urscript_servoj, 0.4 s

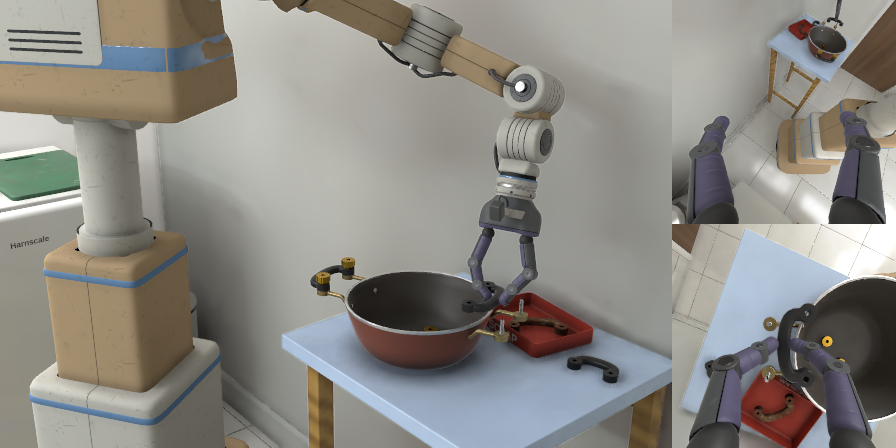R joints 56 42 122 64 70 1 82, 20 -651 935, -33 8 -94, 22 98 1, 11, tips 0 -14 146, 0 13 147. L joints 55 37 -44 101 -81 10 152, 360 96 1158, -9 -74 -66, -98 -5 19, 126, tips 0 75 146, 0 -74 147. Torso joints 701. Base. Camera -1151 -808 1459, 89 31 -33, 33 -94 -1
servoj([0.9742, 0.7416, 2.1273, 1.1178, 1.2268, 0.0112, 1.4383]) # right
rq_move(233) # right
set_thumb([0.000, -0.014, 0.146]) # right
set_index([0.000, 0.013, 0.147]) # right
servoj([0.9611, 0.6402, -0.7640, 1.7704, -1.4204, 0.1782, 2.6594]) # left
rq_move(0) # left
set_thumb([0.000, 0.075, 0.146]) # left
set_index([0.000, -0.074, 0.147]) # left
set_torso([0.701])
set_base([0.000, 0.000, 0.0000])

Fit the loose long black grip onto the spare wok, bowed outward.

servoj([0.9638, 0.7678, 2.1462, 1.0921, 1.2271, 0.0277, 1.4640]) # right
rq_move(255) # right
set_thumb([0.000, -0.007, 0.143]) # right
set_index([0.000, 0.001, 0.141]) # right
set_base([0.000, 0.000, 0.0003])
